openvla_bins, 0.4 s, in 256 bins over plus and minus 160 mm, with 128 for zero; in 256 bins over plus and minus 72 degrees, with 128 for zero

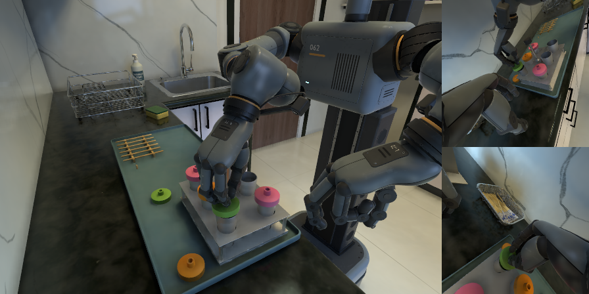R 10 85 442, 1 88 47, -65 37 -66, 5, tips 17 34 124, 24 55 124, 6 57 125, -14 43 57. L 184 103 372, 1 87 49, 99 4 -10, 54, tips 17 -11 124, 27 -82 125, 6 -82 124, -13 -40 67. Base. Camera 428, -2 -88 -48

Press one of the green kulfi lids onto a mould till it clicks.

129 128 131 130 127 129 0 128 128 128 128 128 128 128 128 128 128 127 129 128 128 128 128 128 128 145 128 128 128 128 128 128 128 128 128 128 128 128 128 128 128
